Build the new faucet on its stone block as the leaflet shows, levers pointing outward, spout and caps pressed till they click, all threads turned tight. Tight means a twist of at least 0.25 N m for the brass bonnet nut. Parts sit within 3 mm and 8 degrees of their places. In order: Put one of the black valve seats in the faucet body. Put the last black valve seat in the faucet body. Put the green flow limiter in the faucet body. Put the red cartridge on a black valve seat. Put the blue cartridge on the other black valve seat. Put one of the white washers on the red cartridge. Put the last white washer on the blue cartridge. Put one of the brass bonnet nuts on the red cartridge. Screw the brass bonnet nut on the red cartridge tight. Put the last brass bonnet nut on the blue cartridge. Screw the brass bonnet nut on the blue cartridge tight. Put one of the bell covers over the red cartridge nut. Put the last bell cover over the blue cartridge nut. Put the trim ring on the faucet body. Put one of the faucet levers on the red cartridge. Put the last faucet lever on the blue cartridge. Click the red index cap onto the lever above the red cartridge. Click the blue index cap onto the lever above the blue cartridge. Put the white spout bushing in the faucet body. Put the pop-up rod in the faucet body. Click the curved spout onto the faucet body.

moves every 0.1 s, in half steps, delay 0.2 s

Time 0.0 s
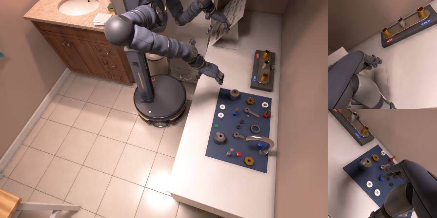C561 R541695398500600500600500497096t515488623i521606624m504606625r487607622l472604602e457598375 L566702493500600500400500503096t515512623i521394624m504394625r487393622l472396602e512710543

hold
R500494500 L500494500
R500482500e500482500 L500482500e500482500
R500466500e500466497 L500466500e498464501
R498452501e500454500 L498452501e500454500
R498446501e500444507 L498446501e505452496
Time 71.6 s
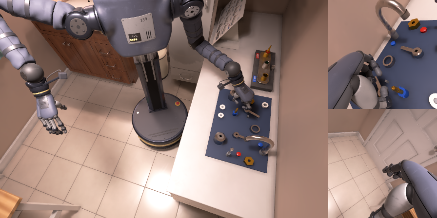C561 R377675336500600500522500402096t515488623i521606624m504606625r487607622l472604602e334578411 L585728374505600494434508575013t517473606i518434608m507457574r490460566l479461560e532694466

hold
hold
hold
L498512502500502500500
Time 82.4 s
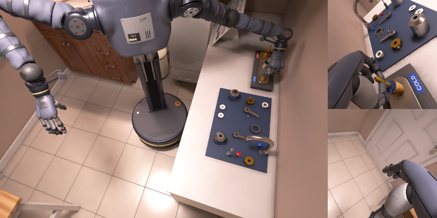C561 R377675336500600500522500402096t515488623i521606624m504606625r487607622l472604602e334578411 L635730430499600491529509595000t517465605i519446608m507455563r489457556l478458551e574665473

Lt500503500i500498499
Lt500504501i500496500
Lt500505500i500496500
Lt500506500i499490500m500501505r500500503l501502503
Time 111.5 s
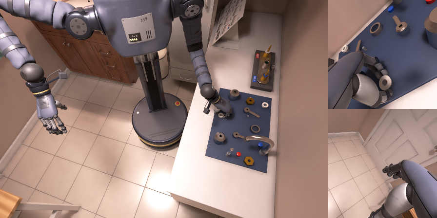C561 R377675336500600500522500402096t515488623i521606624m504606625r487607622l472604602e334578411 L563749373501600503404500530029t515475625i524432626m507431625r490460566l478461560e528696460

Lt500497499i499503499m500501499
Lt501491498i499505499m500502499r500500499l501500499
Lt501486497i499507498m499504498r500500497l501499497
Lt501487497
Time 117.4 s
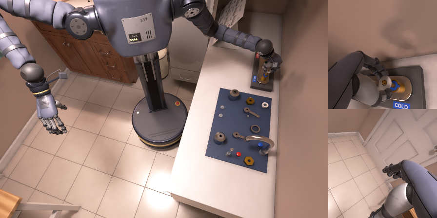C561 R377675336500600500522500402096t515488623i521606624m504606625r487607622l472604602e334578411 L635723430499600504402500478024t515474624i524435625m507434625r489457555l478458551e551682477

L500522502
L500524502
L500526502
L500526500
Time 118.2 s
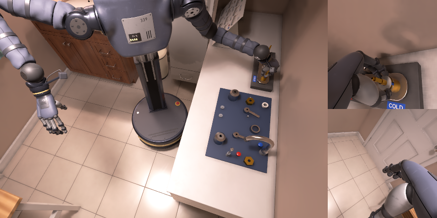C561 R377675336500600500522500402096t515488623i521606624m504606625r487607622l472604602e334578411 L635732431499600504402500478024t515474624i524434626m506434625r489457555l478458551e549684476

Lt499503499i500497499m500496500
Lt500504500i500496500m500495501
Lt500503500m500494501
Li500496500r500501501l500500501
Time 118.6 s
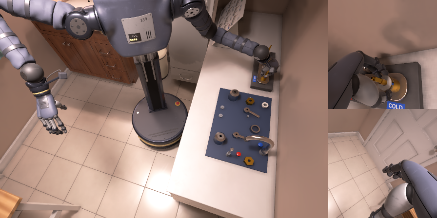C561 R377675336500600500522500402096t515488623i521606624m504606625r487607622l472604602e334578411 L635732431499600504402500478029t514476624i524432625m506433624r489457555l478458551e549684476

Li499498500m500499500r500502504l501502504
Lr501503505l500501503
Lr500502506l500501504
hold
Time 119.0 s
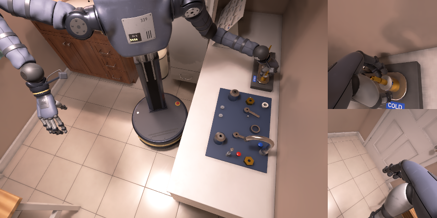C561 R377675336500600500522500402096t515488623i521606624m504606625r487607622l472604602e334578411 L635733431499600504402500478036t514479624i524428626m506427625r490458558l478459553e548684476

Lr500500502
L500496500t501500500i500501500r500500502l501500502e504494506
L500482500r500500502
L500464498t500504500i500496500m500496500r500500502
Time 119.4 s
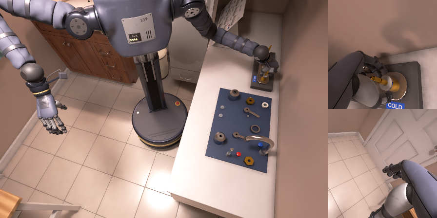C561 R377675336500600500522500402096t515488623i521606624m504606625r487607622l472604602e334578411 L635733431499600504402500478036t514479624i524427626m506428625r490460563l478460556e548684476

L496438494t500509500i500491500m500491500r500500502l500500502
L489418485
L476420463
L463438440498498500500l501501501e517502481
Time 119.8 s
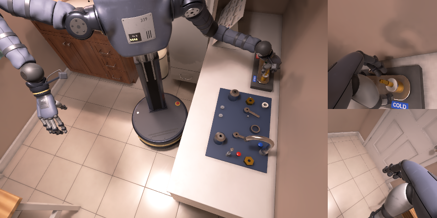C561 R377675336500600500522500402096t515488623i521606624m504606625r487607622l472604602e334578411 L634723430499600504402500478047t515484624i524422626m506422625r490460565l478460558e550682477

L452470424498496500500e512512467
L444500417498494500500e502520456
L444522415498494500500
L444534417498494500500
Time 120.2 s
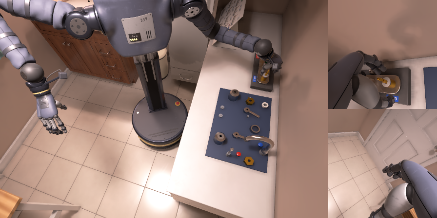C561 R377675336500600500522500402096t515488623i521606624m504606625r487607622l472604602e334578411 L626712416500600503403500476054t515488624i524419626m506419625r490460566l479461560e553683473

L446538417498494500500
L448540421496496500500
L457550434496496500500
L468562452e480516469
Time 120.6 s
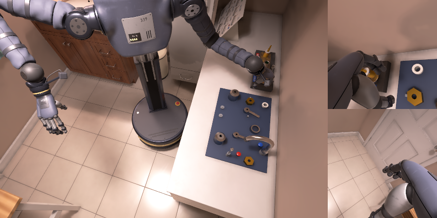C561 R377675336500600500522500402096t515488623i521606624m504606625r487607622l472604602e334578411 L614719398500600501404501472054t515488624i524419626m506419625r490460566l479461560e551689461

L483570477e483510487
L496572498e484506499
L506560508e490504505
L505542510
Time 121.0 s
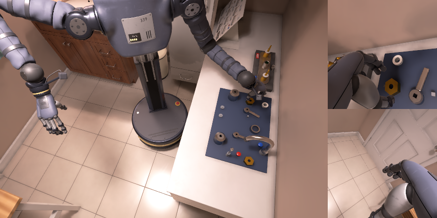C561 R377675336500600500522500402096t515488623i521606624m504606625r487607622l472604602e334578411 L608733390500600500404500470054t515488624i524419626m506419625r490460566l479461560e546692454

L504520508
L502506504
hold
hold
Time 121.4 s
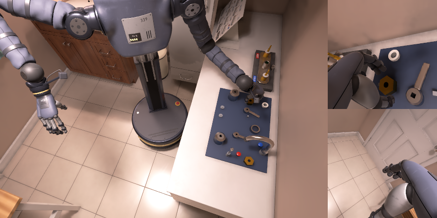C561 R377675336500600500522500402096t515488623i521606624m504606625r487607622l472604602e334578411 L609740392500600500404500471054t515488624i524419626m506419625r490460566l479461560e545693455

L498508506500496500500
L496518510500494500500
L499526512
L504530510
L504528510
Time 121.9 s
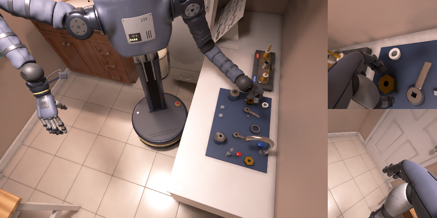C561 R377675336500600500522500402096t515488623i521606624m504606625r487607622l472604602e334578411 L608742393500600500405500468054t515488624i524419626m506419625r490460566l479461560e544693455

L504520508
L504510504
hold
hold
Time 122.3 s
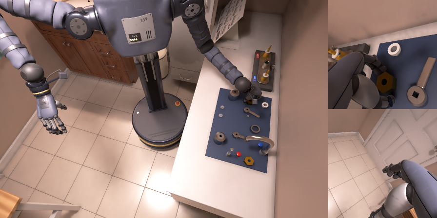C561 R377675336500600500522500402096t515488623i521606624m504606625r487607622l472604602e334578411 L609748395500600500405500468054t515488624i524419626m506419625r490460566l479461560e543694456

Lt500495500i500504500m500504500
Lt500494500i500505500m500505500
Li500505500m500505500
Lt500496500i500506500m500505500
Lt500496500i500506500m500505500
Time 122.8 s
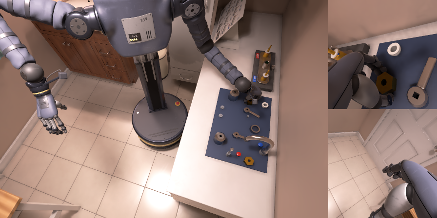C561 R377675336500600500522500402096t515488623i521606624m504606625r487607622l472604602e334578411 L609748395500600500405500468045t515483624i524423626m506423625r490460566l479461560e543694456

Lt500496500i500506500m500505500
Lt500501500i500501500m500502500
Lt500494499i500504499m500502499l500500499
Lt501486497i499507498m500504498r500500497l500500497
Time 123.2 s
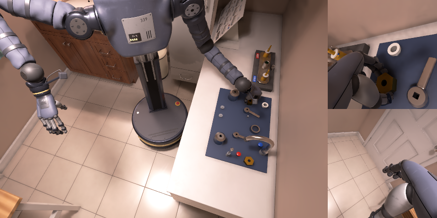C561 R377675336500600500522500402096t515488623i521606624m504606625r487607622l472604602e334578411 L609748395500600500405500468038t515481625i524428626m506427625r490460566l479461560e543693456

Lt502481496i499509498m500507498
Lr500500497
Lt502482496i499510498m499508498r500500497l501499498
Ll501499498
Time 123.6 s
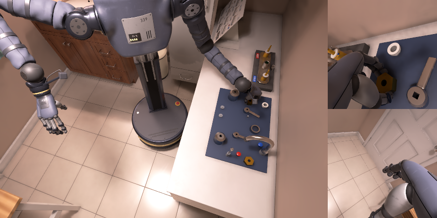C561 R377675336500600500522500402096t515488623i521606624m504606625r487607622l472604602e334578411 L609748395500600500405500468036t515480624i524429626m507428625r490460563l479461557e543694456

Lr500500497l501499498
Lr500500497l500500498
hold
Lr500499497l500500498
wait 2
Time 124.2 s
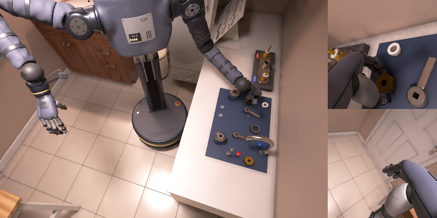C561 R377675336500600500522500402096t515488623i521606624m504606625r487607622l472604602e334578411 L609748395500600500405500468036t515480624i524429626m506428625r490460558l479460553e543694456

Lr500499499l500499499
hold
hold
Lr499499499l500499499
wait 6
L498498500
L496486496
L495470490
L489446487
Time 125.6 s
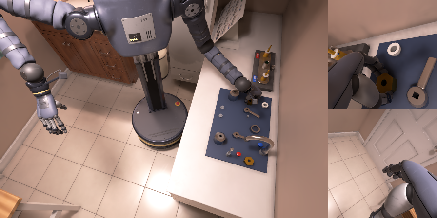C561 R377675336500600500522500402096t515488623i521606624m504606625r487607622l472604602e334578411 L609748395500600500405500468036t515480624i524429626m506428625r490458556l478458551e543694456

L484430495500498500500e508496504
L485438529500490500500e499494524
L487456569500482500500e484494543
L487468593500478502500e473492557
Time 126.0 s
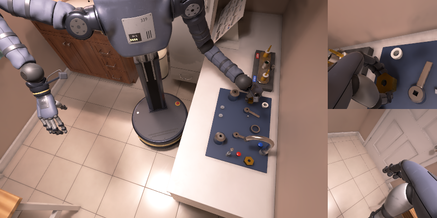C561 R377675336500600500522500402096t515488623i521606624m504606625r487607622l472604602e334578411 L607738393500600500405500468036t515480624i524429626m506428625r490458556l478458551e543693456

L489472600500478500500e469490559
L491472598502478500500e469488557
L495474598502478500500e471486553
L507472596500480500500e476484549
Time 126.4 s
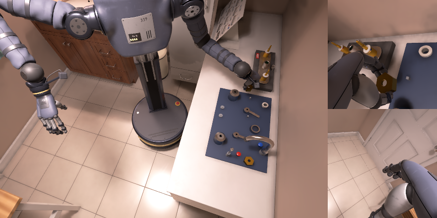C561 R377675336500600500522500402096t515488623i521606624m504606625r487607622l472604602e334578411 L604730411500600499411500454036t515480624i524429626m506428625r490458556l478458551e538692467

L519474597500480500500e484482543
L531474594502480500500e496482534
L544474590502480500500e507484524
L556476583500480500500e519484517
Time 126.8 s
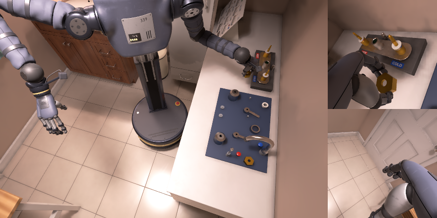C561 R377675336500600500522500402096t515488623i521606624m504606625r487607622l472604602e334578411 L606724432500600499419500441036t515480624i524429626m506428625r490458556l478458551e533688478

L564478575500482500500t500483496m500507498r500499500e531484512
L571478570502484500500e540484506
L575478568502484500500e546482502
L575480568500484500500e548480500
